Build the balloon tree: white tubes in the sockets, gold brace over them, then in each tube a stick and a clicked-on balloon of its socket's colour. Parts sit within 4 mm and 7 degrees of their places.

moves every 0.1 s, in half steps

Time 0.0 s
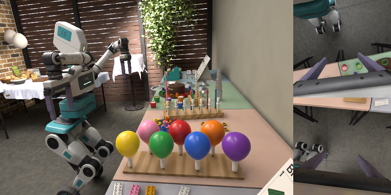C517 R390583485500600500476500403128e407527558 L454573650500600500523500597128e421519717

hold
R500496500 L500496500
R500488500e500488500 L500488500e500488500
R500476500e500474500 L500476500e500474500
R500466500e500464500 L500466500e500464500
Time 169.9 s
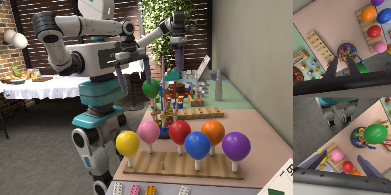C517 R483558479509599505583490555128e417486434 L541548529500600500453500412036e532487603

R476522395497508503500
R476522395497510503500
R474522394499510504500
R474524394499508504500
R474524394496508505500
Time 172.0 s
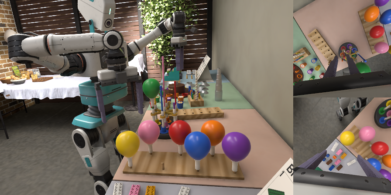C517 R475568424500600500589500545128e400502424 L542548535499600500457500410036e530487609

L501500503 B501500547
R501500503 B501500555
B501500561
B501500567
R500500500 B501500572
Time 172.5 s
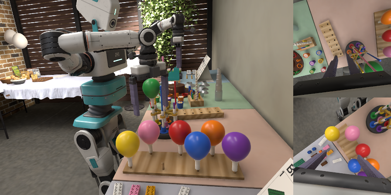C517 R500568436500600500579500561128e430501422 L544548558499600500475500403036e517487631

R502500501 B501500576
L499500502 B501500579
B501500580
B501500580
B501500579
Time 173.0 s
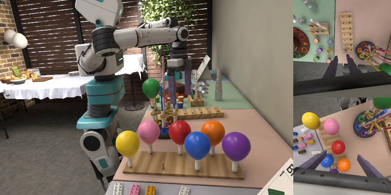C517 R532568465499600500558501581128e469501431 L539548594499600500504500400036e491487656

B501500577
B501500573
B501500569
B501501563
B500501556
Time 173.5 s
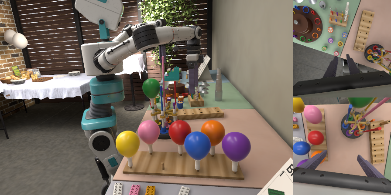C517 R553568499500600499533501594128e502501448 L524548625499600500531500405036e461487671

B500500549
R499500497 L501500498 B500499541
B501500531
B501500521
B500500512
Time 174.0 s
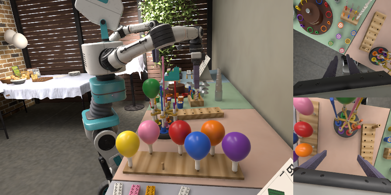C517 R561568521500600499517501598128e516501461 L512548641499600500546500411036e445487675

R499500497 L501500498
hold
R501500498
L502500501
hold
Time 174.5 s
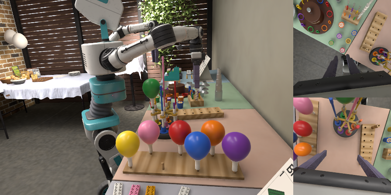C517 R561568521500600500517500599128e516501461 L511548641499600500547500412036e445487675

hold
R499506483
R501512465499500502500
R502518437501500504500
R502524418503500505500
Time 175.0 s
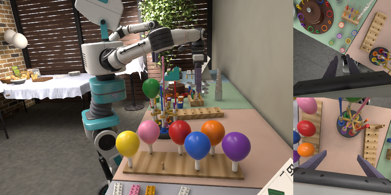C517 R561570514498600500517501599128e514504456 L511548641499600500547500412036e445487675

R503528408501500504500
R503530404500500506500
R503530404500500506500
R503530404501500504500
R503530404501500504500
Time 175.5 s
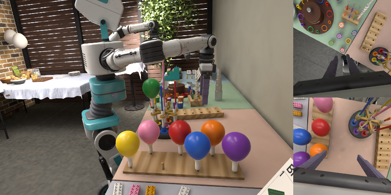C517 R562578488493600501516500599128e504514444 L511548641499600500547500412036e445487675

R504530406500500506500
R504530406498500506500
R504532406499500504500
R503534410499502504500
R502532418499502504500
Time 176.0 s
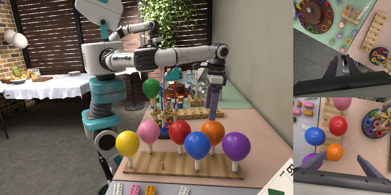C517 R562588461488599502517500599128e498520439 L511548641499600500547500412036e445487675

R502530437499500504500
R501526458
R501524479
R500520494500500500500
R500514500
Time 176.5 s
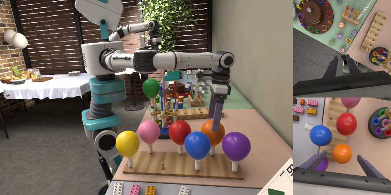C517 R563594453486599502517500599128e498521439 L511548641499600500547500412036e445487675

R501508503
R502504501
hold
R500500500
hold
R500502500
R500514500
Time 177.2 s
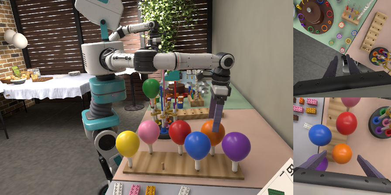C517 R563595453486599502517500599128e498521439 L511548641499600500547500412036e445487675

R497526501
R497538501
R498546499
R498550499
R498550499
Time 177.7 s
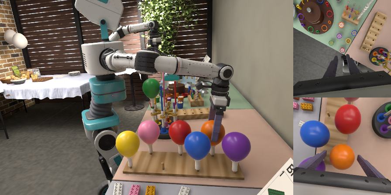C517 R562607453486599502517500599128e499523440 L511548641499600500547500412036e445487675

R497544501
R497536501500500500460
R498522499500500500460
R500510500501500498460
hold
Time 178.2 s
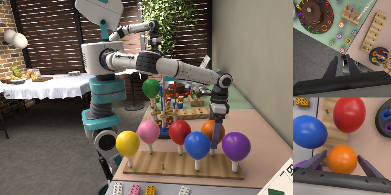C517 R562614453487599502517500599118e500524441 L511548641499600500547500412036e445487675

R500500500
R500500500500500500460
R500500500499500502490
R500500500499500502490
R500500500500500500490
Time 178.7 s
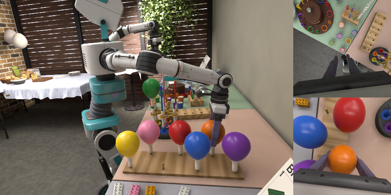C517 R562614453486599502517500599092e501524441 L511548641499600500547500412036e445487675

R500500500500500500490
R500500500500500500490
R500500500500500500490
R500498500500500500490
R500490500500500500490
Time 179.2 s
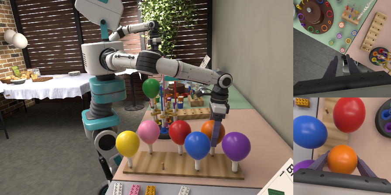C517 R562613453486599502517500599097e500524441 L511548641499600500547500412036e445487675

R500480500500500500490
R500468500
R499460504
R497454522500496500500
R494450544501492498500
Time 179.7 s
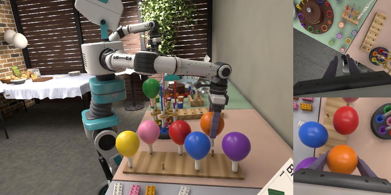C517 R561603456487599502515500599098e498523439 L511548641499600500547500412036e445487675

R490448568501490498500
R485446588503490499500
R484446598502490501500
R482448597502490501500
R482448597502490501500
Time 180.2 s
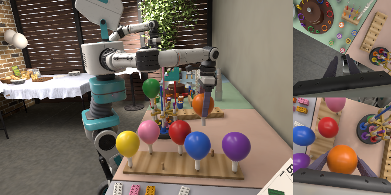C517 R557589480488599501506499600098e500521440 L511548641499600500547500412036e445487675

R480448599502490501500e527476522
R480448597502488501500e531468527
R480446597502488501500
R480446597502490501500
R482448597502490501500
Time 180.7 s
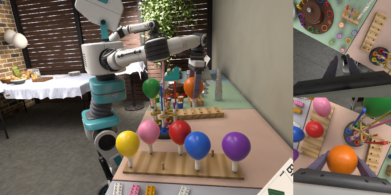C517 R552574507489599501495499600098e509513449 L511548641499600500547500412036e445487675

R485446596502490501500
R485446596500490500500
R482448597500490500500e537454565
R478450598500490500500e532454568
R466454594502488501500e527460566
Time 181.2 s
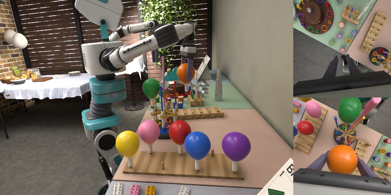C517 R547560533489599499486499599098e520502465 L511548641499600500547500412036e445487675

R452462587501488503500
R432482570501488503500
R414504549499488502500
R411528527499488502500
R420544511501490503500
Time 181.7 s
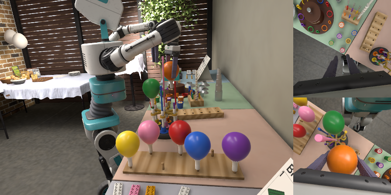C517 R527560548488599497474500597098e523496475 L511548641499600500547500412036e445487675

R446550503501492504500
R471544499501494504500
R488534498499496502500
R498524499e500502500
R500516500
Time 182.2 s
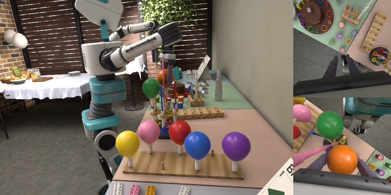C517 R521570547486599496471500596098e524500475 L511548641499600500547500412036e445487675

R500508500
hold
hold
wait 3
R499508497
R495516496
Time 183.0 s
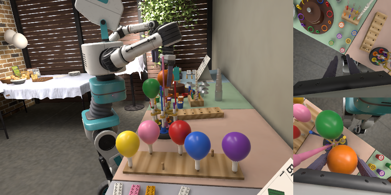C517 R521571547486599496471500596098e524500475 L511548641499600500547500412036e445487675

R495522496
R498522499
R498518499
R498514499
hold
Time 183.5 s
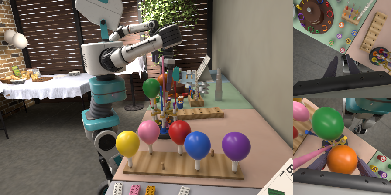C517 R520576547486599496471500596098e525502475 L511548641499600500547500412036e445487675

hold
R500500500
hold
hold
R500506500
R498514499
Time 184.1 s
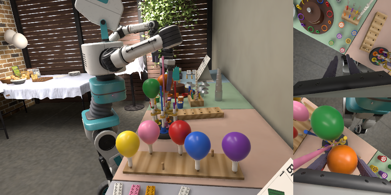C517 R520577547486599496471500596098e525502474 L511548641499600500547500412036e445487675

R497522497
R498530493497500501500
R499540491496500505500
R499548491
R497548491494500504500
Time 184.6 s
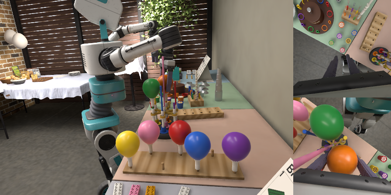C517 R520578547486599497471499596098e525503474 L510548641500600500547500412036e445487675

hold
R497548489
hold
R497546489
R496536492497500503500
R497526495499500502500
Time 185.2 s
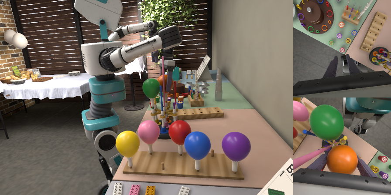C517 R519578547486599496471500596098e525503475 L510548641500600500547500412036e445487675

R499516497500500500500
R501506498
R500496500500500500500
R500490500
R500490500
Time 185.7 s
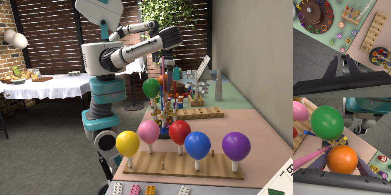C517 R519577547486599496471500596098e525503474 L511548641499600500547500412036e445487675

R500492500
hold
hold
hold
R500506500500500500509
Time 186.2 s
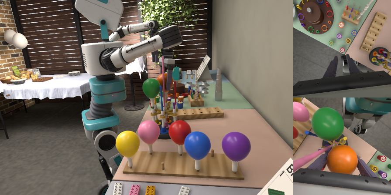C517 R520576547487599496471500596098e525503474 L511548641499600500547500412036e445487675

R500512500
R500514500
R500512500
R500508500500500500509
R500508500500500500509
R500508500500500500509
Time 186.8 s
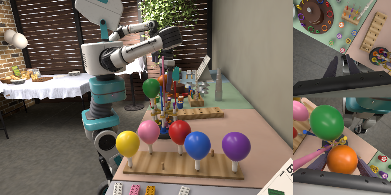C517 R520578547487599496471500596099e525503474 L511548641499600500547500412036e445487675

R500506500500500500509
R500506500500500500509e499494502
hold
R499506497500500500509
hold
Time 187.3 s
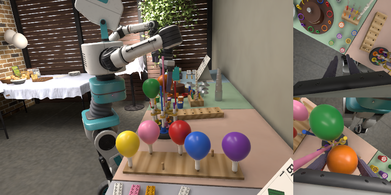C517 R519578547487599497471499596100e525503474 L511548641499600500547500412036e445487675

R501504498499500502529
hold
hold
hold
hold
hold
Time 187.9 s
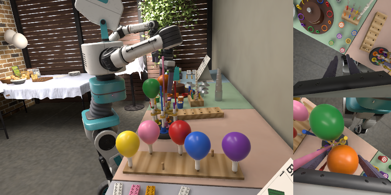C517 R520579547486599496471500596128e525503474 L511548641499600500547500412036e445487675

R501480503501504498500
R508458503501508498500
R522432503503512499500
R538418500503516499500
R550422483503520497500
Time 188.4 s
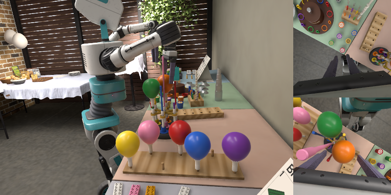C517 R526563547488599499481498598128e523499473 L511548641499600500547500412036e445487675

R557438462503524497500
R559462435503524497500
R554484415503522499500e466518436
R547502404501520498500e461526432
R539514401501520498500e459534434
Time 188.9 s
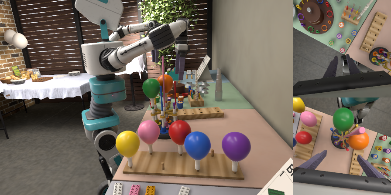C517 R540557526490599505502495600128e515502458 L511548641499600500547500412036e445487675

R533522401499520497500
R531528401499518497500
R531530401499516497500
R531532401499518497500
R530534403499518497500
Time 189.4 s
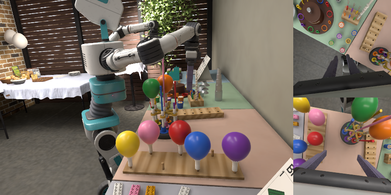C517 R548564499493600507519495598128e503514443 L511548641499600500547500412036e445487675

R530536403496518499500
R535534402496518499500
R537534403497520497500
R537532403497520497500
R539532403497518497500
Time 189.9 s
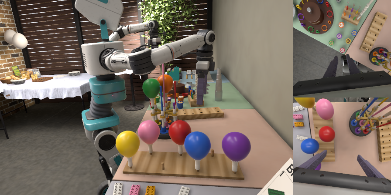C517 R558574472495600506536496593128e494521437 L511548641499600500547500412036e445487675

R540530404497518497500
R539528403497518497500
R539526403495518496500
R537528401495518496500
R537528403495516496500
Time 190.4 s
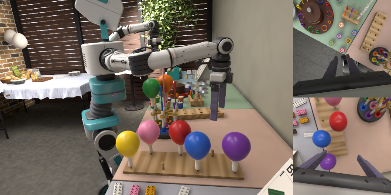C517 R566581448498600505550497586128e494522437 L511548641499600500547500412036e445487675

R537528403494516498500
R533528408494516498500e529484520
R530530415495516496500e531484521
R524528434495514496500
R516528457495512496500
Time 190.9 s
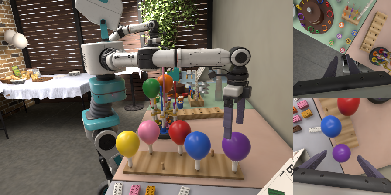C517 R574590424499600501563500578128e501520441 L511548641499600500547500412036e445487675

R510526482
R504522495
R504514501
R503508503
hold
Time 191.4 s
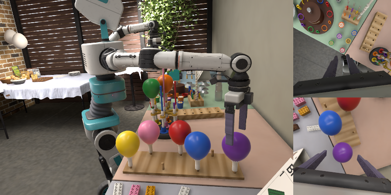C517 R575594422500600500564500577128e503521442 L511548641499600500547500412036e445487675

hold
hold
R500514500
R500528500
R502540501
R501546503
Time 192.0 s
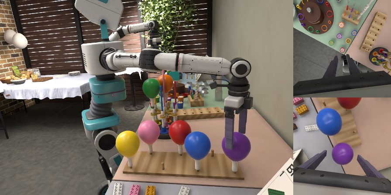C517 R575599422500600500564500576128e503522443 L511548641499600500547500412036e445487675

R501548503
R502548501
R502544501
R502536501500500500460
R501522503500500500460
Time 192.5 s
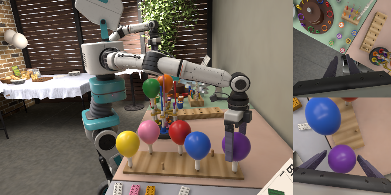C517 R576612423500600500564500577128e506525445 L511548641499600500547500412036e445487675

R500510500500500500460
hold
R500500500500500500460
R502500501500500500460
R502500501500500500490
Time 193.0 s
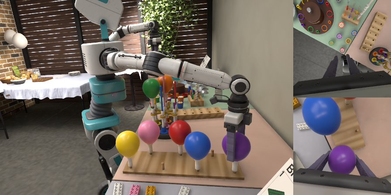C517 R576613423500600500565500576092e507526445 L511548641499600500547500412036e445487675

R500500500500500500490
R499500502500500500490
R500500500500500500490
R500500500500500500490
R500500500500500500490
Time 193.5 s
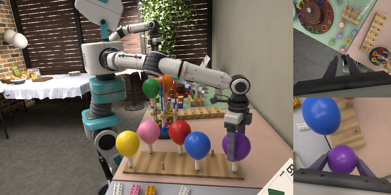C517 R576613423500600500564500576094e507526446 L511548641499600500547500412036e445487675

R500500500500500500490
R500500500500500500490
R500500500500500500490
R500498500500500500490
R500490500
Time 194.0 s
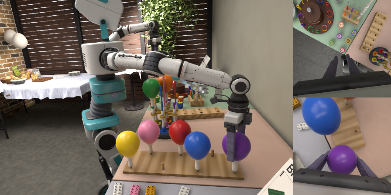C517 R576613423500600500564501576097e507526446 L511548641499600500547500412036e445487675

R500480500
R500468500
R499460504
R492454518
R482450534
